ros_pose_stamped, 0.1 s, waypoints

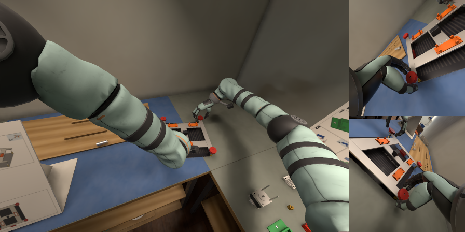R 629 -283 48, 1 1 -100, 9 100 1, 39, tips 13 14 104, 20 65 105, 6 65 106. L 447 -49 49, 0 0 -100, -97 -26 0, 39, tips 13 -14 105, 20 -65 106, 5 -65 106. Base. Head -12 30. Camera 191 -21 482, 72 -18 -67, -20 -98 4
right_pose: {position: {x: 0.6292, y: -0.2827, z: 0.0485}, orientation: {x: 0.046, y: 0.999, z: 0.005, w: 0.004}}
right_gripper: {position: 0.0386}
right_thumb: {thumb_x: 0.0127, thumb_y: 0.0139, thumb_z: 0.1041}
right_index: {index_x: 0.0202, index_y: 0.0652, index_z: 0.1053}
right_middle: {middle_x: 0.0056, middle_y: 0.0650, middle_z: 0.1055}
left_pose: {position: {x: 0.4466, y: -0.0487, z: 0.0489}, orientation: {x: -0.794, y: 0.608, z: 0.000, w: 0.001}}
left_gripper: {position: 0.0386}
left_thumb: {thumb_x: 0.0126, thumb_y: -0.0139, thumb_z: 0.1048}
left_index: {index_x: 0.0204, index_y: -0.0647, index_z: 0.1055}
left_middle: {middle_x: 0.0054, middle_y: -0.0654, middle_z: 0.1055}
base: {forward: 0.0000, left: 0.0000, turn_left: 0.000}
head: {pan: -0.211, tilt: 0.523}

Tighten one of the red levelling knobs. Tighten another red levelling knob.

right_pose: {position: {x: 0.6294, y: -0.2842, z: 0.0476}, orientation: {x: 0.053, y: 0.999, z: 0.001, w: 0.001}}
right_gripper: {position: 0.0385}
right_thumb: {thumb_x: 0.0126, thumb_y: 0.0138, thumb_z: 0.1041}
right_index: {index_x: 0.0202, index_y: 0.0657, index_z: 0.1053}
right_middle: {middle_x: 0.0056, middle_y: 0.0651, middle_z: 0.1055}
left_pose: {position: {x: 0.4473, y: -0.0492, z: 0.0491}, orientation: {x: -0.789, y: 0.614, z: 0.002, w: 0.000}}
left_gripper: {position: 0.0396}
left_thumb: {thumb_x: 0.0127, thumb_y: -0.0135, thumb_z: 0.1048}
left_index: {index_x: 0.0205, index_y: -0.0639, index_z: 0.1054}
head: {pan: -0.218, tilt: 0.520}
